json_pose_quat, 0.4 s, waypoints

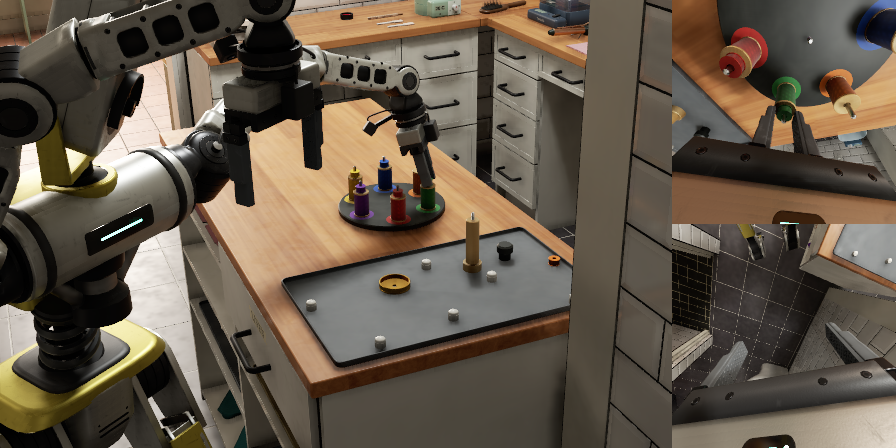R 404 5 432, 0 0 -100, 0 100 0, 110. L 114 782 83, 24 10 -97, -37 93 0, 25. Base. Camera 1071 -747 848, -56 71 -43, 80 60 -5
{"right": {"position": [0.404, 0.005, 0.432], "rotation": [0.000, 0.000, -1.000, 0.000], "gripper": 0.110}, "left": {"position": [0.114, 0.782, 0.083], "rotation": [0.129, -0.186, 0.974, 0.025], "gripper": 0.025}, "base": [0.000, 0.000, 0.000]}

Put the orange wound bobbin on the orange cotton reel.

{"left": {"position": [0.116, 0.781, 0.098], "rotation": [0.129, -0.191, 0.973, 0.025], "gripper": 0.030}}
